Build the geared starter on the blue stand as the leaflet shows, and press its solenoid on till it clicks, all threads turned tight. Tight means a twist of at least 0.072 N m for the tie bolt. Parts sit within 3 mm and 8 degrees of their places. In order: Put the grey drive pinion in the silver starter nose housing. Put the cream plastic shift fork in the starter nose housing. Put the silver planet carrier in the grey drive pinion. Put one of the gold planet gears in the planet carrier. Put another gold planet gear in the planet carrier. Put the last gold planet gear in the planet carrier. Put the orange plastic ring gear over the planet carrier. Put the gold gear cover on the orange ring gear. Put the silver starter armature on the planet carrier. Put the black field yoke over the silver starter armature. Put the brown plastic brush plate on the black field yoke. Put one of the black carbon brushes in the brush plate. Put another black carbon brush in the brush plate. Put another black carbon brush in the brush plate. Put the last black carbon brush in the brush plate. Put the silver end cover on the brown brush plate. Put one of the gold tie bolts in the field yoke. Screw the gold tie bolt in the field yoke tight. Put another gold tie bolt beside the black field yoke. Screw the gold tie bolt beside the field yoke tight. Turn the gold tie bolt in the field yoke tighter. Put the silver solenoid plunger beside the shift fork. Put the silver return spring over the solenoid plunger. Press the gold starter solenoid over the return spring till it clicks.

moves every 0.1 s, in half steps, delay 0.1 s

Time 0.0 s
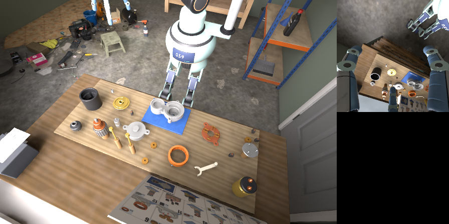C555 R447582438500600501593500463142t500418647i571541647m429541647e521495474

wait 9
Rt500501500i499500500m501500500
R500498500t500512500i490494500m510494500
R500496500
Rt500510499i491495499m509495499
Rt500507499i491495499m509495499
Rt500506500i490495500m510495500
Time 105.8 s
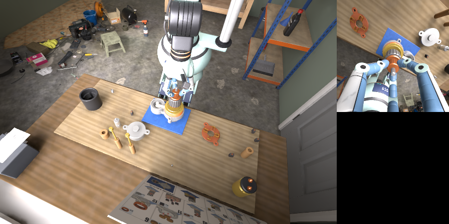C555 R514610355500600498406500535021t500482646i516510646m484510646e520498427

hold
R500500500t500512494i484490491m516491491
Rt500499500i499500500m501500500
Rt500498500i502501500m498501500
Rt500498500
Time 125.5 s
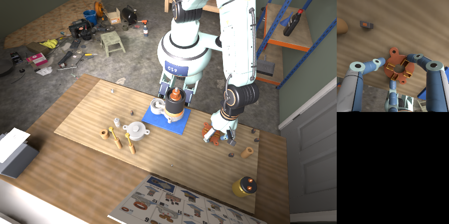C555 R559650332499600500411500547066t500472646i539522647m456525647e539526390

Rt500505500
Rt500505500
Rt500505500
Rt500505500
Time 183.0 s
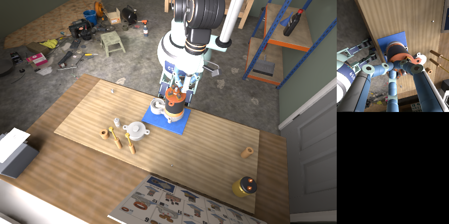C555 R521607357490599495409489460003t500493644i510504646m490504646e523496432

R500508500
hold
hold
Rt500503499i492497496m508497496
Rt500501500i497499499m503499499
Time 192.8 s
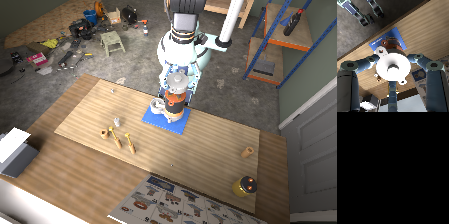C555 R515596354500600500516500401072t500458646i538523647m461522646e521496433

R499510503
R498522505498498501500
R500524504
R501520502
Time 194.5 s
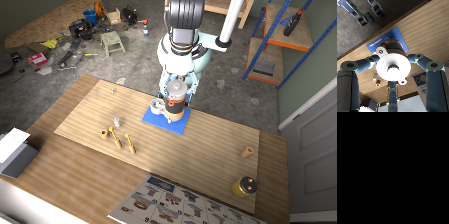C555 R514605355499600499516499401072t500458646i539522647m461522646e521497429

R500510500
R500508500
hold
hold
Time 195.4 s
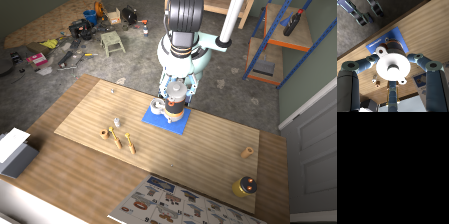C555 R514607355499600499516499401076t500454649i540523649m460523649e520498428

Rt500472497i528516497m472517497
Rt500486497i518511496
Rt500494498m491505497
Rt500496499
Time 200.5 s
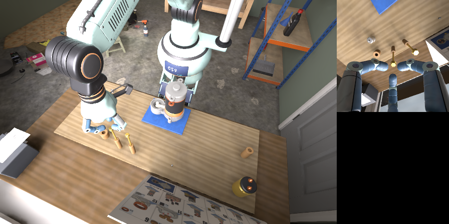C555 R461614319500600501510501400023t500480632i517510633m483510632e497528394

R500516500
R500506500
hold
hold
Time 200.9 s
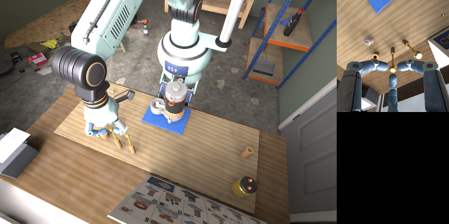C555 R461618319500600500509500400023t500480632i517510633m483510632e496529393

Rt500505500i496498500m504498500
hold
Rt500505500i496497500m504497500
Rt500504500i496497500m504497500
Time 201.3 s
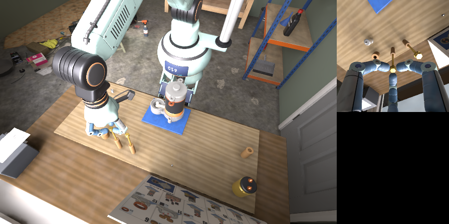C555 R461618319500600500509500400017t500484632i514508633m485509633e496529393

Rt500504500i496497500m504497500
Rt500504500i495498500m504498500
Rt500499500i499500500m501500500
Rt500502498i496498496m504498497
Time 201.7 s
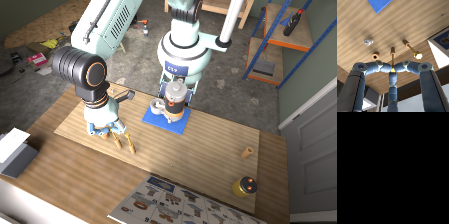C555 R461618319500600500509500400008t500488633i510506634m489506633e496529393

Rt500505496i492495493m508495493
Rt500508495i490494492m511494492
Rt500506496i492495494m508496494
hold
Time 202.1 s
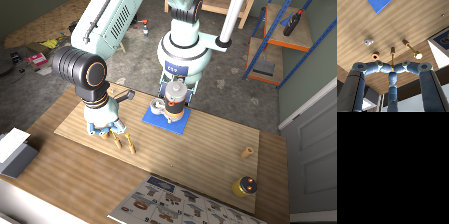C555 R461618319500600500509500400007t500488632i509505632m490506632e496529393

Rt500507496i491495494m509495494
Rm509495493
Rt500507495
R500498500
R500482500
R500464500
R500450500
R500442500
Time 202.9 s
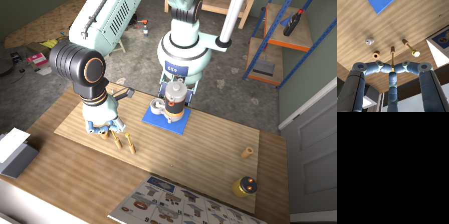C555 R461615319500600500509500400006t500489632i509505632m490506632e497528394

R500438500
R503440501500498500500
R518440508500476500500
R537442515500450500500
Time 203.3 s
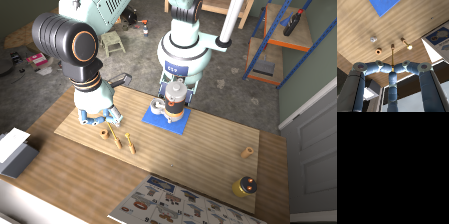C555 R461602319499600500509500400006t500489632i509505632m490505632e498525397

R553442524500424500500
R565444532502406499500i492494493
R568446535502400499500
R570448534500398500500
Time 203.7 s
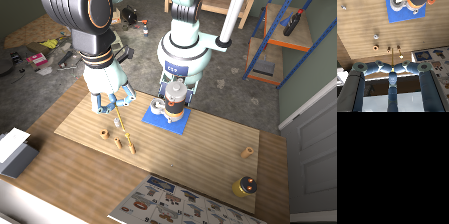C555 R472589324500600500558500419006t500489632i509505632m490506632e504515404

R570450534500398500500
R570452534503398501500
R570452534503398501500
R569452532500398500500
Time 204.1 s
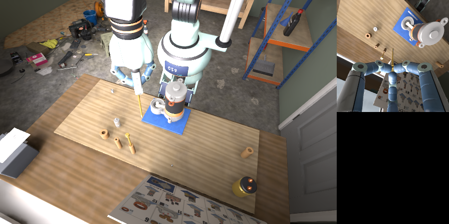C555 R485579331499600499596500473006t500489632i509505632m490506632e512506414

R570454534500398500500
R568456535502400499500
R565462532502404499500
R556474527502418499500
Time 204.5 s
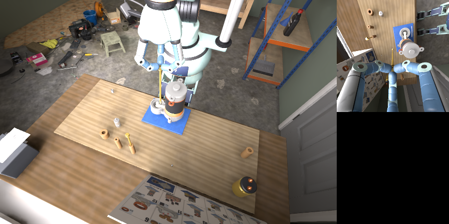C555 R502568339499600499583501556006t500489632i509505632m490506632e518499425

R535498516502450499500
R513516505500480500500
R503518501499494498500
hold
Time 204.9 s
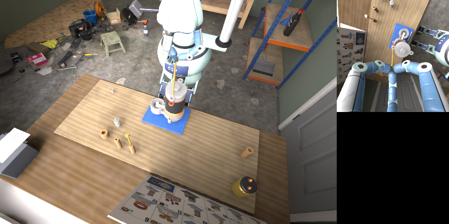C555 R510567343499600500554501584006t500489632i509505632m490506632e520497429

R498500501
hold
hold
Ri492493493m509494493
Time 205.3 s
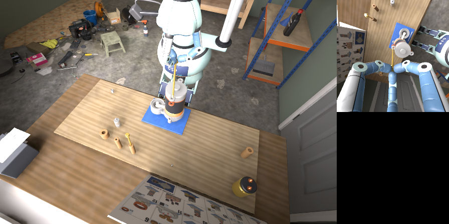C555 R510568343500600499554501584006t500489632i509505632m490506632e520497429

hold
hold
R500504500502500504500
R501506502504500505500
R501504502
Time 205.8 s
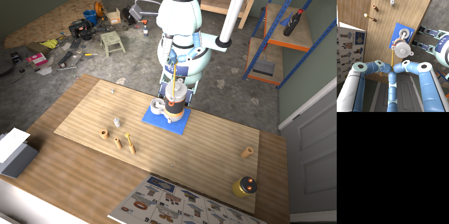C555 R510568343499600500554501584006t500488632i509505632m490505632e520497429

R498502501501500502500
R498500501
hold
hold
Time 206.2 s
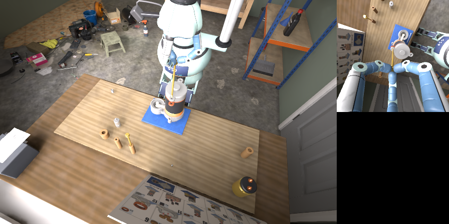C555 R510568343497600501553500585006t500488632i509505632m490505632e521498428

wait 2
R500502500
R500506500499500498500i493493494
R500510500
R500510500
R500510500
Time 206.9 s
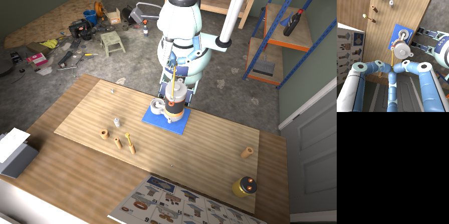C555 R510570343498600501553500585006t500488632i510505632m490505632e520498428

R500510500
R500510500
R500510500
R501510502
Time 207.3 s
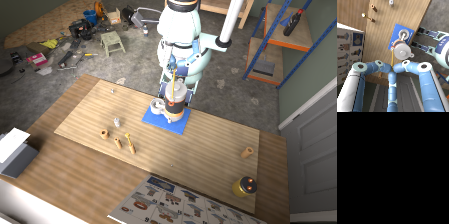C555 R510572343498600501553500585006t500488632i510505632m490505632e520498428

R501510502
R500510500
R500510500
R500510500
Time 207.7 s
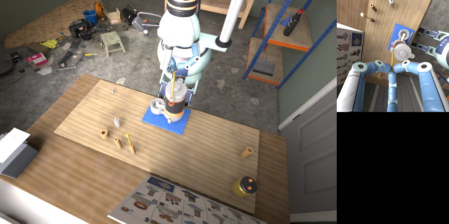C555 R510574344498600501553500585006t500488632i510505632m490505632e520498428

R500510500
R500510500
R500510500
R500510500
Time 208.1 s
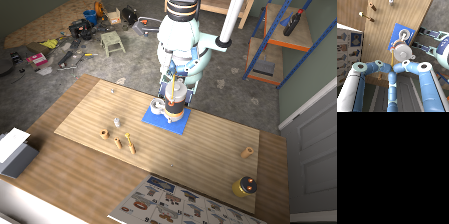C555 R510576344498600501553500585006t500488632i510505632m490505632e520498428

R500510500
R500508500
hold
hold
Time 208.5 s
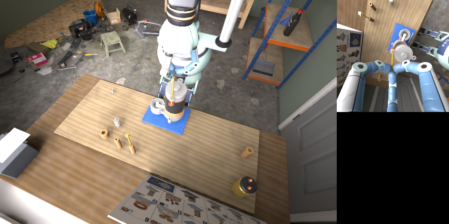C555 R510579343498600501553500585006t500488632i510505632m490505632e520498427

hold
R500508500
R500520500
R500530500
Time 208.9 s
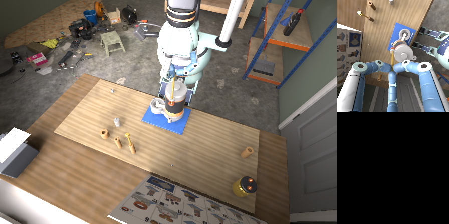C555 R510580344498600501553500585006t500488632i510505632m490505632e520498427

R500538500
R500548500
R500554500
R501556502
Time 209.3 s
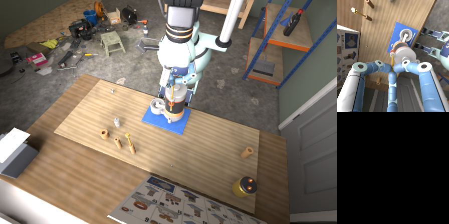C555 R510588343498600501553500585006t500488632i510505632m490505632e520499425

R499554503t500508494m508494494
R498544501
R500530500
R500514500
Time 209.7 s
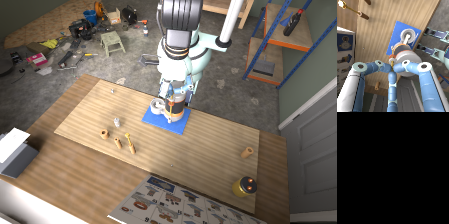C555 R510600343498600501553500585006t500488632i510505632m490505632e519501421

hold
R500500500
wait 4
R500502500
R500506500
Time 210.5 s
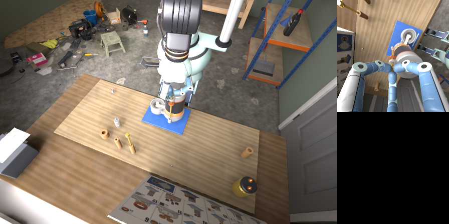C555 R510601343498600501553500585006t500488632i510505632m490505632e519501421

R498508501
R498508501
R500508500
R500510500i494493495
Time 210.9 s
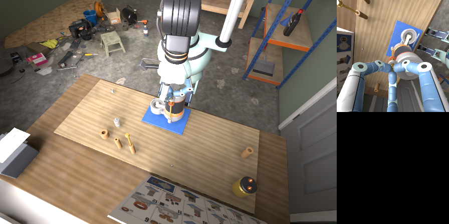C555 R510603344498600501553500585006t500488632i510505632m490505632e519501420

R500510500
R500508500
R500506500
R500500500
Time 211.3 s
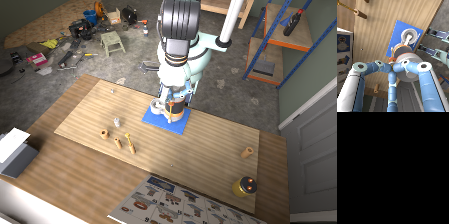C555 R510604344498600501553500585006t500489632i510504632m490505632e519502419

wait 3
Ri493495495m508493493
hold
hold
R499502498505500496500
R498502496510500494500
R498504496514500492500
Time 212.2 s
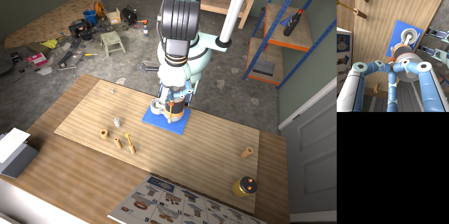C555 R510604344499600502553498585006t500489632i510504632m490505632e519502419

R497506497514506492500
R497506497510540498500
R499506498507580506500
R499506498505600511500
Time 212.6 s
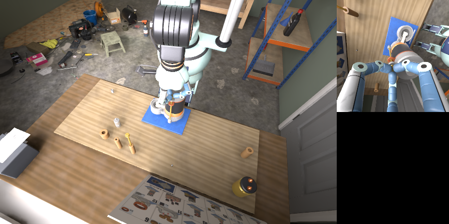C555 R510604343504599511563489577006t500489631i510504632m489506632e518505414

R499506498505604511500
R499506498506604510500
R497506499506606510500t500507495i492495494m508492493
R497506499505606511500
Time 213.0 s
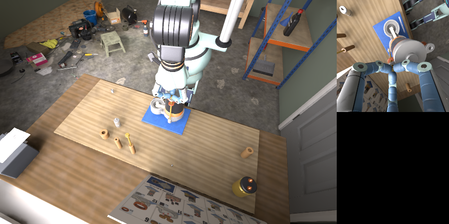C555 R510605344505599511599494512007t500489631i510504632m490505632e518505414

R497506499505604511500
R497506499506604510500
R497506497506606510500
R497506499505606511500
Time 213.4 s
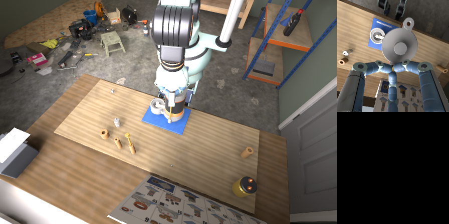C555 R510605344505599511585502447007t500489631i511504632m490505632e518505414

R497506499505604511500i491496494
R497504499506604510500
R497504499506606510500
R497504499506606510500
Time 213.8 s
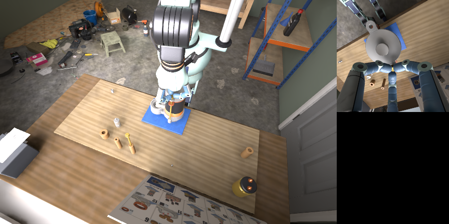C555 R510605343505599511513510401007t500488632i511504632m490505632e518505414

R497504499505606511500
R497504499505604513500i490497495m508494494
R497504499506604510500
R497504499506606510500
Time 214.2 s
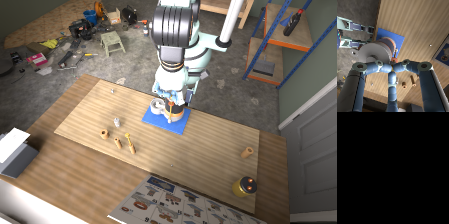C555 R510605343505599511447511416007t500488632i511503632m489504632e518505414

R498504501505606511500
R498504501505604513500
R497504499506604510500
R497504499505604511500
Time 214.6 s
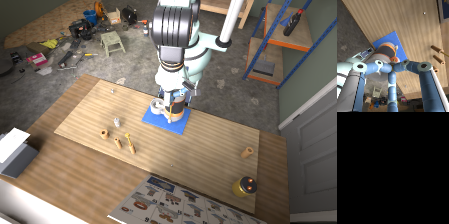C555 R510605343504599511401506488007t500488632i511503632m489504632e518505414

R498504501505604511500
R498504501506606510500i491498495m509494492
R499504498506606510500
R499504498505604513500
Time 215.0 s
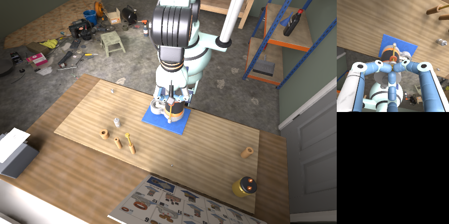C555 R510605343505599511421497562007t500488631i510504632m489504632e517505414

R498504501505600513500
R498504501503566507500
hold
hold
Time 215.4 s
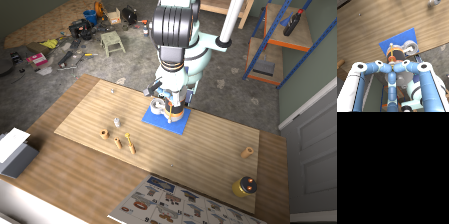C555 R510605343504599511476491597007t500489631i510505632m489505632e518505414

Rm511494491
hold
R499500498
R499496498
R500496500500502500500t500505497i493498497m509495493
Rt500506496i492497495m511494491
hold
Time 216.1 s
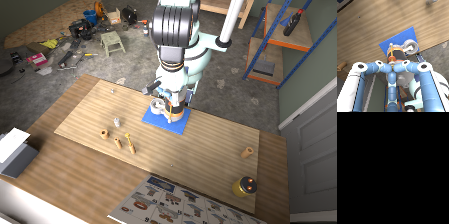C555 R510605343504599511478490597006t500489631i510505632m489505633e518505414

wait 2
R498502501t500503497i495498497m506497495
R498508501500492500500t500501500i499500500m501500500
R500508500498454496500t500498500i502501500m498501500
R500508500496416491500t500496500i504502500m496502500
R500506500495398489500t500496500
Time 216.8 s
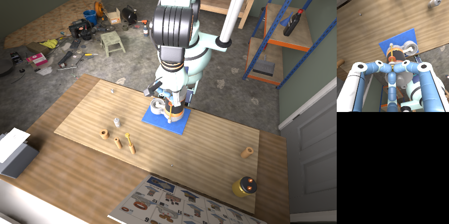C555 R510605343504599511472491596007t500489631i509505632m488505632e518505414

R500502500495394489500
R500500500495394489500
R500500500495394489500i502501500m500501500
R500500500495394489500t500499501m501501500
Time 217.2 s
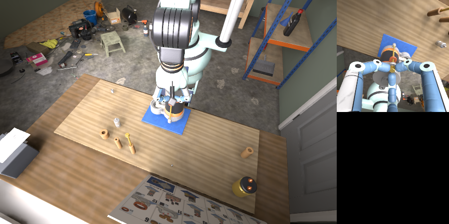C555 R510605343504599511409499541015t500485631i513507632m485507632e518505414

R500500500495394489500m501501500
R500500500495392489500i500501501
R500502500495394489500
R500502500495394487500
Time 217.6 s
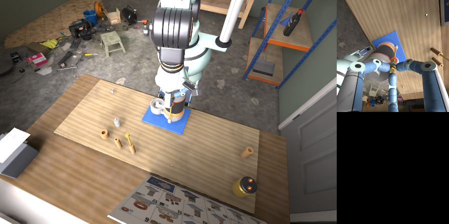C555 R510605343504599511404507473016t500484632i515507632m485508632e518505414

R500500500495392487500
R500500500495392489500
R500500500495394489500
R500500500495394489500
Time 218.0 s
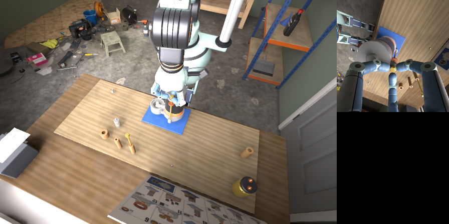C555 R510606343505599511454512412017t500484632i514508633m485508632e517505413

R500500500495396489500
R500500500495394489500
R500500500495394489500
R500500500494394490500
